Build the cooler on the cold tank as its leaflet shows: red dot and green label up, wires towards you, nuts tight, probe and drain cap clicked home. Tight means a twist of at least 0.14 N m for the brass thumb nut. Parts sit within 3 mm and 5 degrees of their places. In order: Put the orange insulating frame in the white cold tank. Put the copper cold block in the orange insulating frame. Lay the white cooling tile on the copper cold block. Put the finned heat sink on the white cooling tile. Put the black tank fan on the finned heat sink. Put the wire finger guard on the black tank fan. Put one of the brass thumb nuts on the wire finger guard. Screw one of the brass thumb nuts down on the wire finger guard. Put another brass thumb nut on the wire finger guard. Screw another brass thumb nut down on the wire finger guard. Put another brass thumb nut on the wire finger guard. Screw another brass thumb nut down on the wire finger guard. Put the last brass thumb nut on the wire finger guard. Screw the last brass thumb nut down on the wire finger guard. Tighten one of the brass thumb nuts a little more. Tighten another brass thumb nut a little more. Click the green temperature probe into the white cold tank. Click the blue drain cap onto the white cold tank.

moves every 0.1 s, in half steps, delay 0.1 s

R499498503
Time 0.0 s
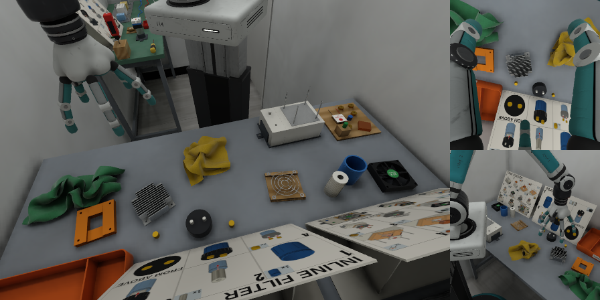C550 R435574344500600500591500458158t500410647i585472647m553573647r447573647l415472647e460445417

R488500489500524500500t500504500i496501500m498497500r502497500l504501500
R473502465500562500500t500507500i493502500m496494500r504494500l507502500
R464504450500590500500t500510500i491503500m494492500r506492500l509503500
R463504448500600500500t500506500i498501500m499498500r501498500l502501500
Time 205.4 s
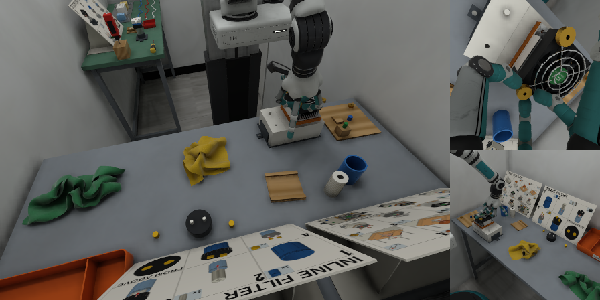C550 R556610383516596524598481510024t500480632i613463629m512516632r488516632l387464629e527477437

R498498501484400475500
R498498501483398473500
R497498502483398473500
R497498502484400475500
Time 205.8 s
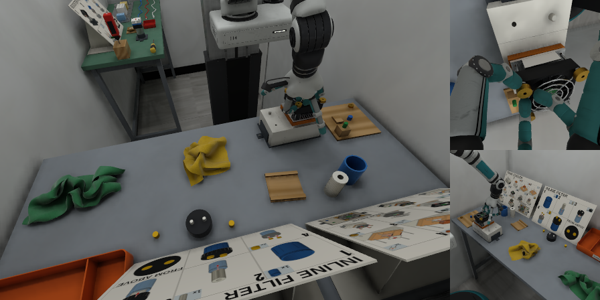C550 R556610383516596525559471575024t500480632i613463629m512516632r488516632l387464629e527477437

R498498501487422480500t500503500m498498500r502497500
R498498501494462490500t500505500m497497500r503496500
hold
Rt500500501m497496500r503496500
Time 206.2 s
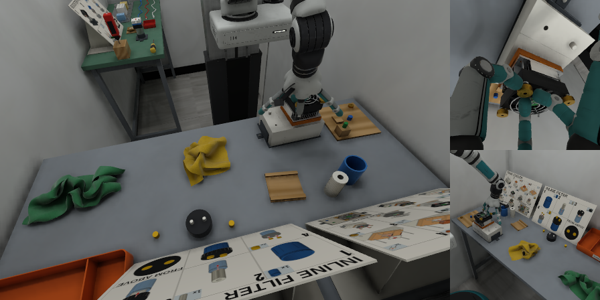C550 R556610383516596525517473595018t500483633i613463629m510514632r490514633l387464629e527477437

Rt500501499i499500501m500499499r501499499l501500501
Rt500504496i497501503m499498497r502498497l505501504
Rt500507494i494502505m497496495r503496495l506502505
Rt500506495i494502505m497496496r503496496l506502505
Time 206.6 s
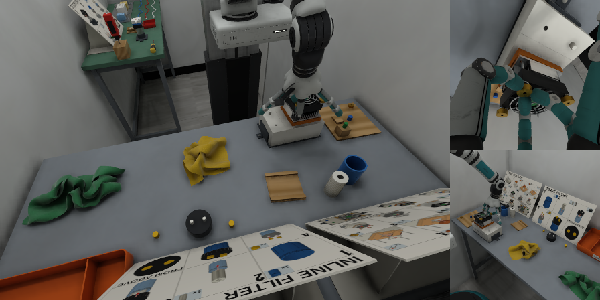C550 R556610383516596525518473595015t500484632i610464631m509512631r491512632l391464632e527477437

R497498502501508502500t500506497i494502505m497496498l506502505
R497498502506542510500i494502505l506502505
R497498502513578520500i494502504l506502504
R498498504515596524500i494502504l506502504
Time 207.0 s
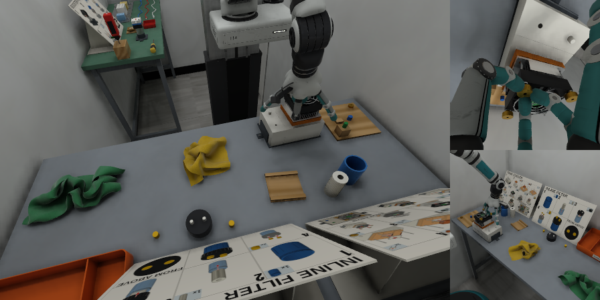C550 R556610383516596525546471584014t500485632i603466637m509512632r491512631l398467638e527477437

R498498504516600525500i494502504l506502504
R498498504516602525500i494502504m497496496l507502504
R499500503516600525500i493502504l507502504
R498498504516600525500i493502504r502496498l507502504
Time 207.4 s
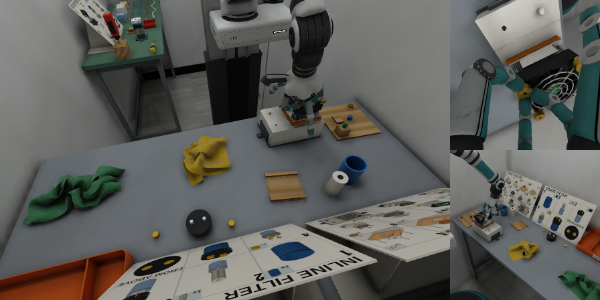C550 R556610383516596524594478526014t500485632i595469642m509512631r491512631l406469642e527477437

R497498502517600527500
R497500502519602526500i496502502m497497497l504501502
R498500504516602525500
R498500504516600525500
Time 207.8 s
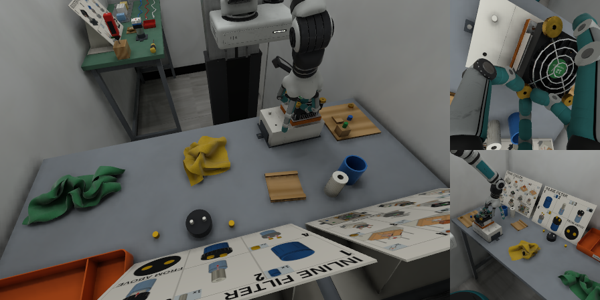C550 R556610382516596524588497453014t500484633i590471645m510511631r492513631l411471645e527477437

R498500504516600525500t500506495m496499498
R498500504519600526500
R496500505519600526500
R498502504517600527500
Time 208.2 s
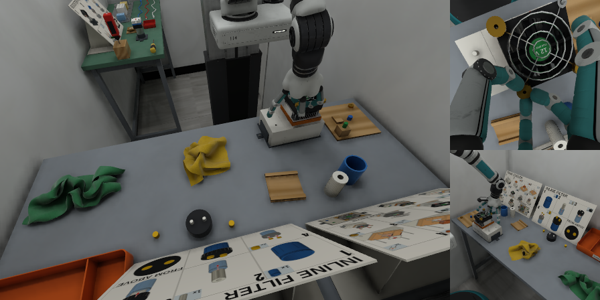C550 R556610383516596525532519407014t500485632i589471645m510512631r491513632l411471645e527477437

R498502504516602525500
R498502504516602525500
R496504505517600527500
R496502505517600527500
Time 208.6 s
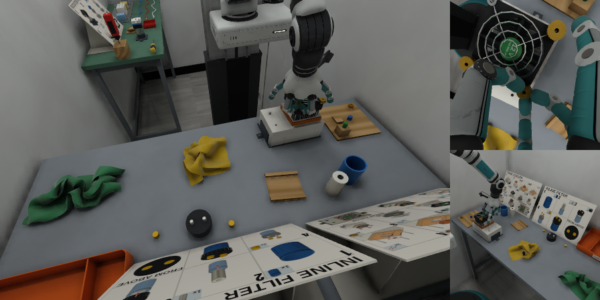C550 R556610382516596524457529414014t500486631i589471645m510512630r491513632l411471645e527477437

R496502505516600525500
R496502505516602525500r502494496
R497502507518602524500
R497504507518600524500
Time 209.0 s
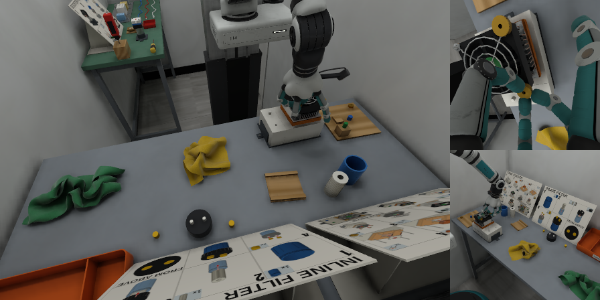C550 R556609382516596524407523471015t500486631i589471645m510513631r490513633l411471645e527477437

R497504507519600526500
R497504507517600527500t500504498m495498498r504494495
R497504507517600527500
R497502507517602527500
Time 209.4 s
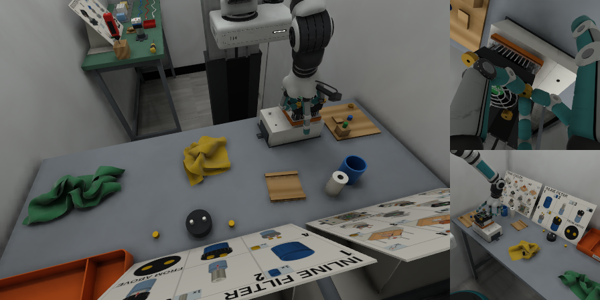C550 R556610382516596524410504544015t500486630i589471645m510513632r490513633l411471645e527477437

R497502507517602527500
R497504507516600525500t500503500m494496497r505494494
R497504507517590523500t500502500m496497498r503496497
R497504507511554514500t500501500m499499499r501499500
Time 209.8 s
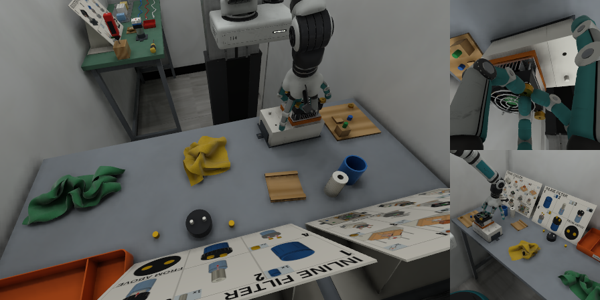C550 R556609382516596524462483591015t500486630i589471645m509514632r490512632l411471645e527477437

R497504507502508503500t500500499m501500500r500501501
R498504508493456488500t500499500m501501500r499502501
R499504506486418478500t500499500
R498502504484400475500t500499500m501502500r499503501
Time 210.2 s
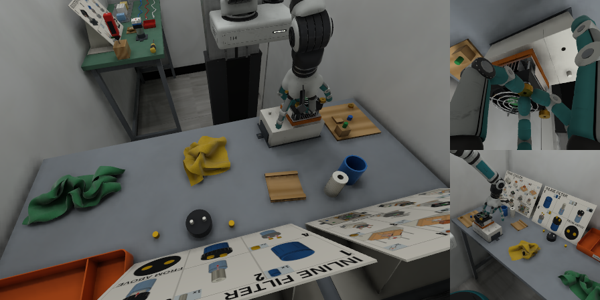C550 R556610383516596524442489581017t500484630i589471645m510514632r489513632l411471645e527477437

R498500504484396475500r499502500
R498498504484398475500
R498498501483400473500t500500499
R498498501483400473500
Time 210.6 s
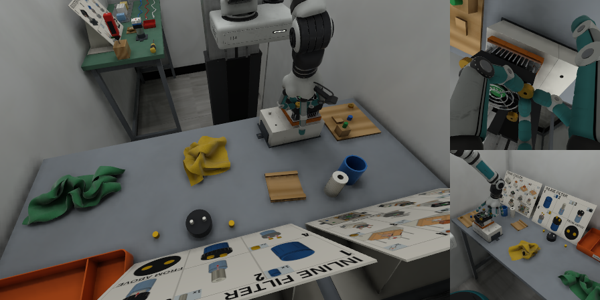C550 R556610383516596524403511519020t500483630i589471645m511516632r489515632l411471645e527477437

R497498502483400473500
R498498501484400475500
R497498499484400475500t500501500m500500499
R498498501484398475500
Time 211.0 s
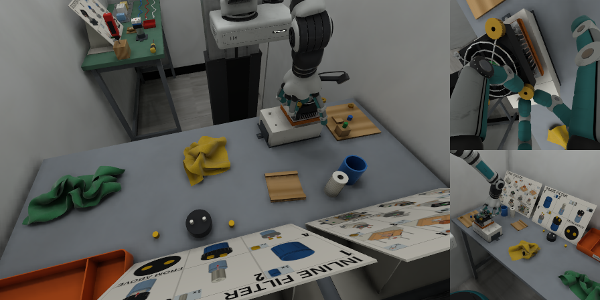C550 R556610383516596524419527448021t500483629i589471645m511516632r489515632l411470645e527477437

R497498502483398473500t500500501i504499498r500501500l495499498
R498498501485400472500t500498501i511496494m501500500l489497494
R498498501486400474500t500498501i511496494l489497493
R498500501484400475500t500498501i511496493m501500501l490497493
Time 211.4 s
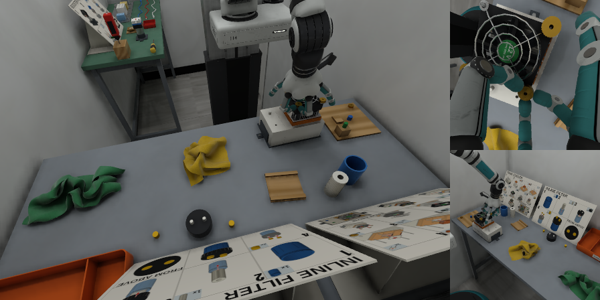C550 R556610383516596525482528406022t500482630i598468641m511516632r489516633l402468641e527478436

R497500502483400473500t500499502i510497492l489497492
R497498502483400473500t500499502i510497492l490497493
R497498502484400475500t500499501i508497493l492497494
R498498501484398475500i505498496l495498496
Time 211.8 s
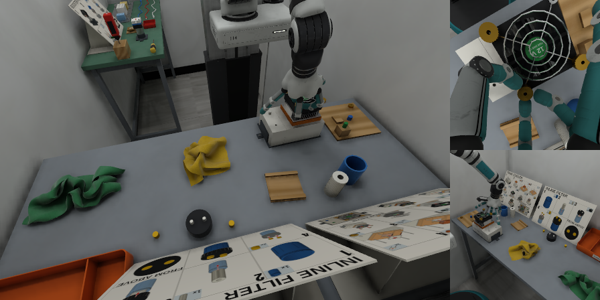C550 R556610383516596525555512417023t500481632i609465632m512516633r489516633l390464632e527477436

R498498501483398473500i503499497
R498498501483400473500i502499498l499500499
R497498502484400475500l499500499
R497498502484400475500
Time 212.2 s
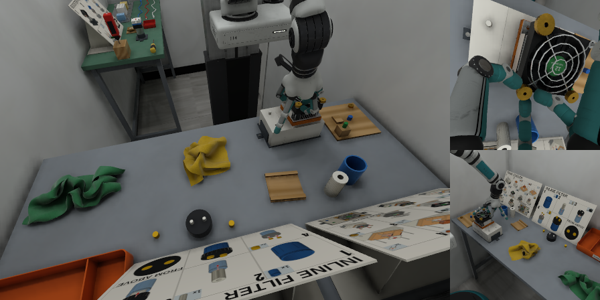C550 R556610383516596525597490477023t500480632i612463629m512516633r489516633l389464631e527478436

R498498501483400473500i501500500l498499498
R498498501483400473500
R497498502483400473500
R497498502484400475500l499500499
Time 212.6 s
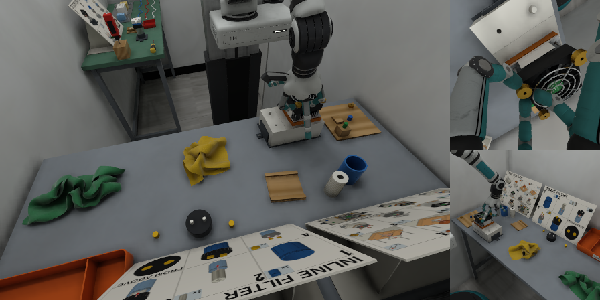C550 R556610383516596525583473549023t500480632i613463629m512516633r489516633l387463629e527477436

R498498501484400475500
R498500501483400473500
R498500501485412476500t500502500m498498500r501498500
R497498502491450486500t500505500m497496500r503496500
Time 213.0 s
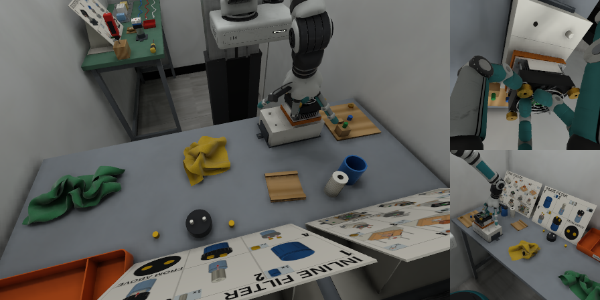C550 R556610383516596525525472593023t500481632i613463629m511516633r489516633l389464631e527478436

Rm497496500
Rt500499500m497496500r503496500
R498498504500500500500t500501498m499499498r501499498l499500499
Rt500504496i497501503m498498496r502497496l502500501
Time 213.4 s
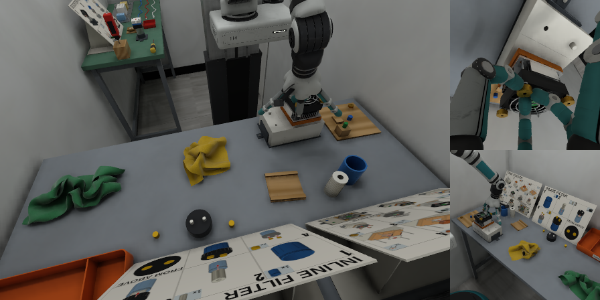C550 R556610383516596525518472595017t500482633i613463629m509512633r491513633l389464631e527477436

Rt500507495i493502506m498497495r503496495l505501504
R498498501502512503500i493503506m498497497l506502505
R498498501507550512500i493502505r502497497l505502504
R497498502513584520500i494502505m498497498l503501502
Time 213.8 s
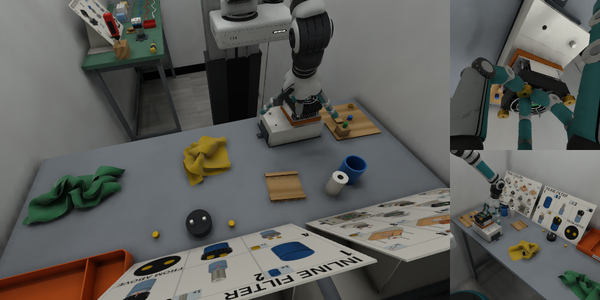C550 R556610383516596525533471590015t500484631i605466636m509512631r491513631l398467638e527478436

R497498502516598525500t500505497i494502504m497497498r502496498l502501501
R497498502517600527500i494502504
R497498502517600527500
R497498502516600525500t500505497i494502504l497499498
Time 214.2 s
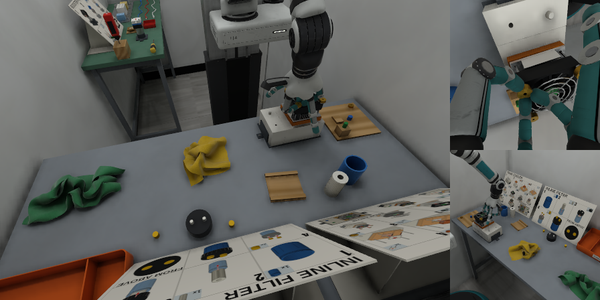C550 R556610383516596525588475540015t500484631i598468640m509512632r491513631l404469643e527478436

R497498502516602525500
R497498502516602525500
R497498502517600527500
R497498502517600527500
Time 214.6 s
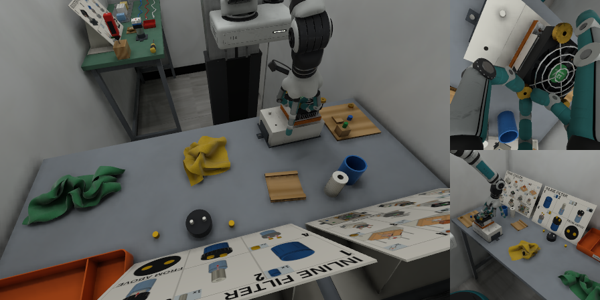C550 R556610383516596524594493467015t500485632i594470644m510512632r492513631l403469642e527477436

R498500504516600525500
R498500504516600525500
R498500504517602527500t500506495m495497497r501495498
R498498504517602527500t500506496
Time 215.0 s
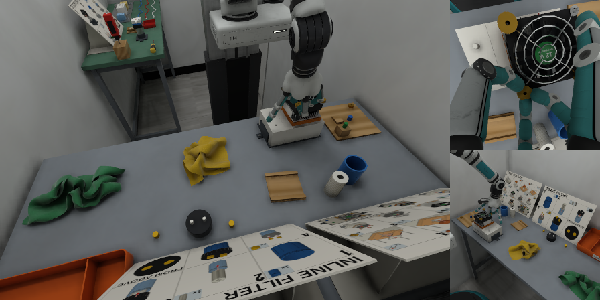C550 R556610383516596524546515412014t500485632i594470644m510511631r492513631l403469642e527477437

R498500504516600525500
R498500504516600525500
R496500505518600524500
R496502505518600524500
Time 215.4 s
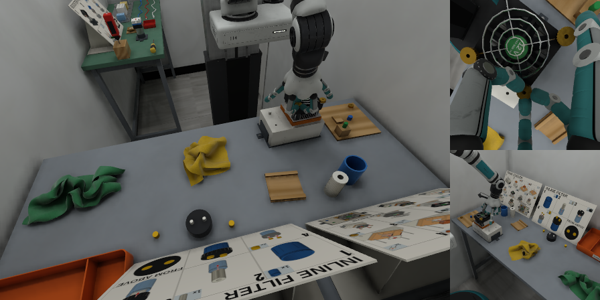C550 R556610382516596524472528408014t500486631i594470644m510512632r491513632l403469642e527477437

R496502505517602527500
R498502504517602527500
R498502504516600525500
R496502505516600525500
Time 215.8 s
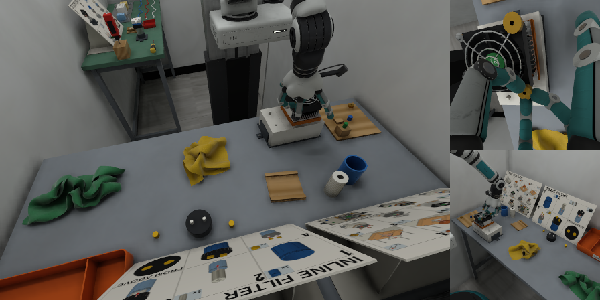C550 R556610382516596524414525457014t500486630i594470644m510512631r492514633l403469642e527477437

R496502505516600525500t500504498m495497497r502493495
R496502505517600527500
R496502505517602527500
R496502505517602527500
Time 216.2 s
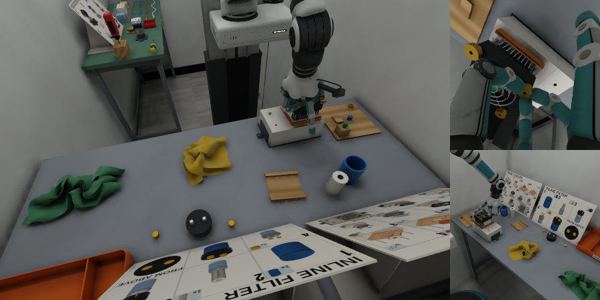C550 R556610382516596524405508530014t500486630i594470644m510512632r491514632l403469642e527477437

R496502505516600525500t500503499m493498496
R497502507517600527500
R497502507517600527500
R497502507516586521500t500502500m496497497r502497498l499499499
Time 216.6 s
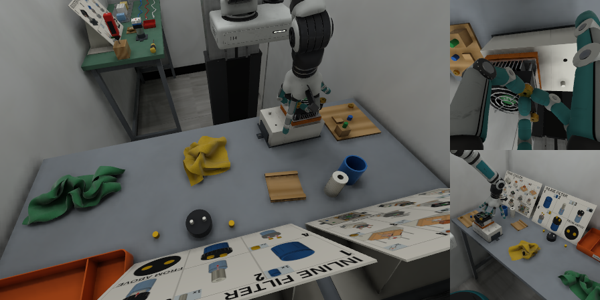C550 R556610382516596524451486586014t500486630i594470644m509513633r490512632l403469642e527477437

R497502507509546511500t500501500m500499500r501500500l499500500
R499502506500498500500t500500499m501500500r500501501
R499502506493446488500t500499500m501500500r500502501
R499502506486412478500m501501500
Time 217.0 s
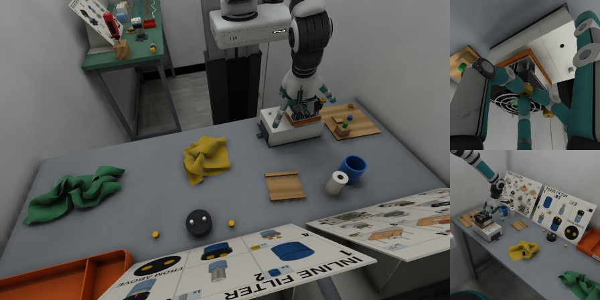C550 R556610383516596524455485588016t500484630i594470644m510513633r490512632l403469642e527477437

R498500504484400475500t500499500m501501500r499503501l501500501
R497500502483398473500t500499500i501500499m502502500r499503500l500500501
R498498501483398473500t500499500
R498498501483400473500l499500499
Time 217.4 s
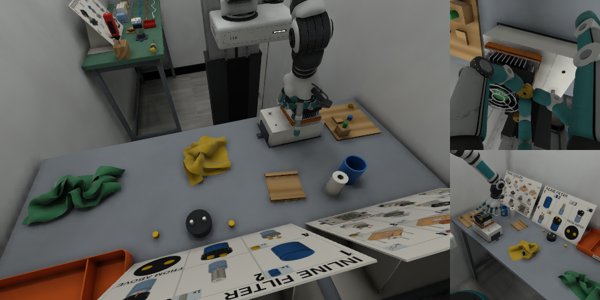C550 R556610383516596525406507534021t500483631i594470643m511515633r489515632l403469642e527478436

R498498501484400475500
R497498502484400475500t500499501i509497494m500501500l491497493
R498498501483398473500i513496491l492497494
R498498501483398473500t500498501i513496491l486495489
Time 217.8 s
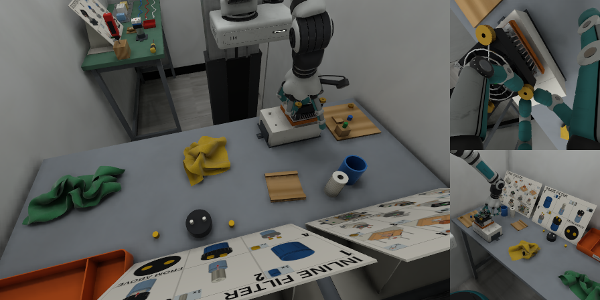C550 R556610383516596524412525460022t500482631i601467639m512516633r489516632l402469641e527477437

R497498502484400475500t500499501i509497493
R497498502484400475500t500499501i506498495l491497493
R498498501484400475500i504498496m500500499l495498496
R498498501483400473500l496499497
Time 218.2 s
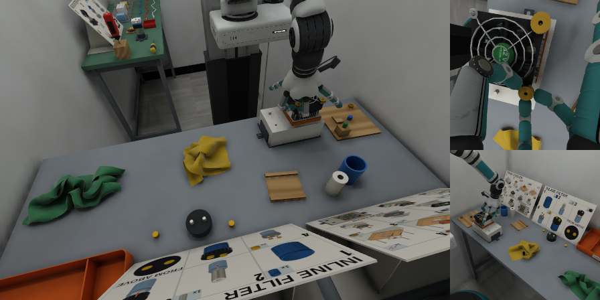C550 R556610383515596524467528410023t500481632i611464631m512516633r489516632l393465635e527477437

R498500501485400472500i502499498l496499496
R497500502484400475500l496499496
R497498502484400475500
R498498501484398475500l498499498
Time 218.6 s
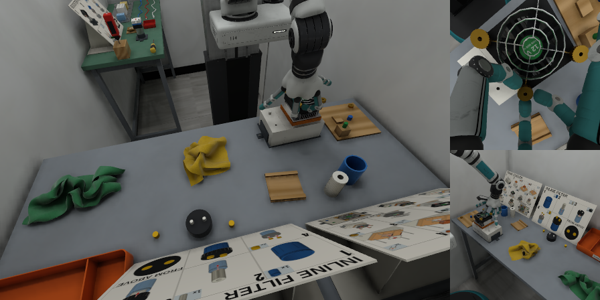C550 R556610383516596525542516411023t500481632i612463629m512516632r489516632l392465634e527477436

R498498501484398475500
R498498501483400473500
R497498502483400473500
R497498502484400475500
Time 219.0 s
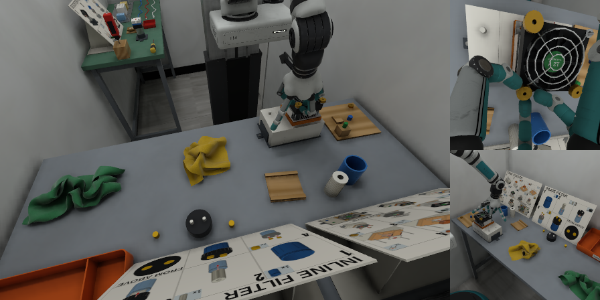C550 R556610383516596524593494463023t500481632i613463629m512516632r489516632l393465634e527477436

R498498501484400475500
R498498501484400475500
R497498502483400473500
R497498502483400473500
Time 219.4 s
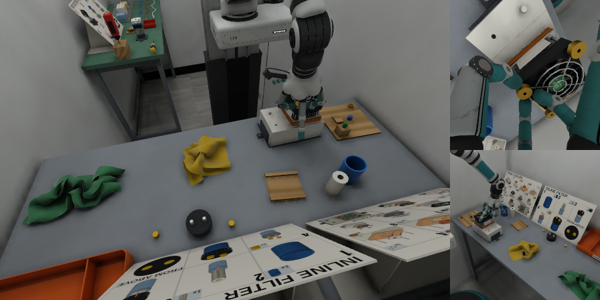C550 R556610383516596525590476536023t500481632i613463629m512516632r489516632l393465634e527478436

R497498502484400475500
R498498501484398475500
R498498501483398473500
R498498501486418478500t500503500m498498500r502498500l494498495
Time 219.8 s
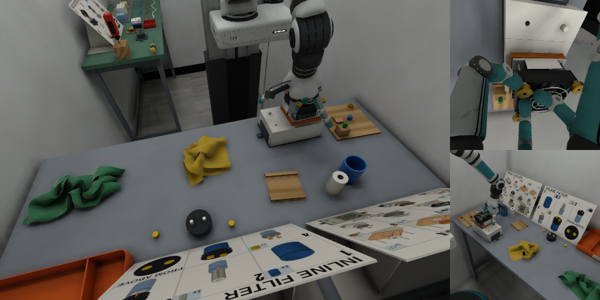C550 R556610383516596525536471589023t500481632i613463629m512516632r489516632l393465634e527478436

R497498502493458488500t500505500m497496500r503496500
R497500502498490497500
Rt500499500m497496500r502496500
Rt500501499i499500501m500499499r501499499l498499498
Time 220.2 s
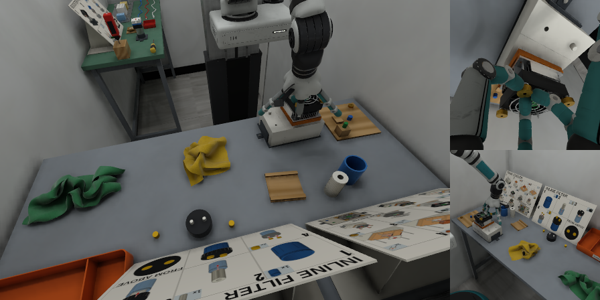C550 R556610383516596525517473595016t500483633i613463629m509513633r491513633l389464631e527478436

Rt500504497i495502505m499498497r502497497l501500501
R498498501t500507495i494502505m498497496r503496495l505502504
R498498501503518505500i494502505r503496496l508503506
R498498501510558515500t500506496i494502505m497496497l506502505
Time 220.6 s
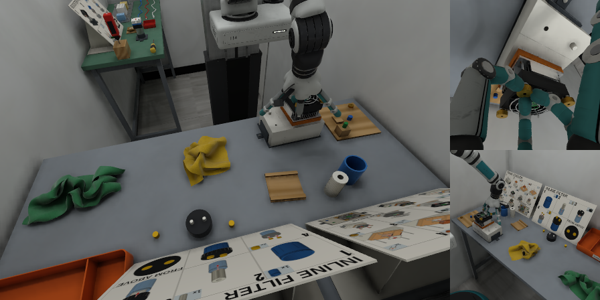C550 R556610383516596525523472593015t500484631i607465634m509512631r491512631l394466635e527478436

R497498502514588522500t500506497i494502505l506502505
R497498502516600525500i494502505l506502504
R498498504516600525500i494502504l506502504
R498498504516600525500i497501502r502495497
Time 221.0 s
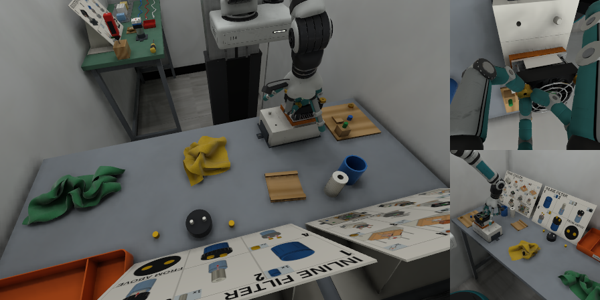C550 R556610383516596524580473553014t500485632i600467640m509512632r491513631l401468640e527478436

R498498504516600525500l505501503
R497498502517602527500i497501501
R497498502517602527500
R497500502516600525500i497501502l503501501
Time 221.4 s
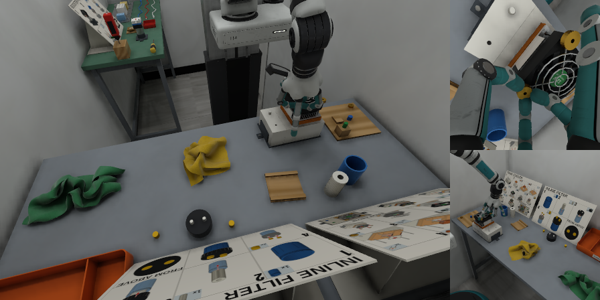C550 R556610383516596524598489481014t500485632i596469642m510512631r491513631l405469643e527477437

R498500504516600525500t500506495i495502503m496498497
R498500504516600525500l502501501
R498500504518600524500i498501501r501495499l504501502
R498500504519602526500i498500500m496498498
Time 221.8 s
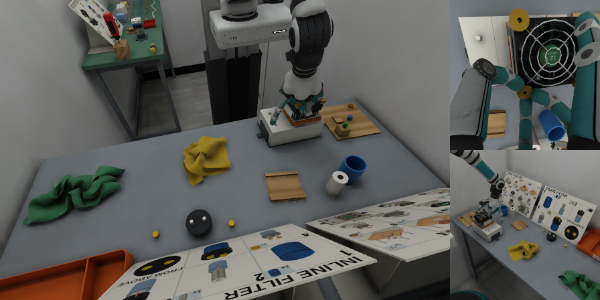C550 R556610382516596524559510420015t500484633i592470644m510511631r492513631l408470644e527477437

R498500504519602526500
R498500504517600527500i498501501l501501500
R496500505516600525500
R496502505516600525500
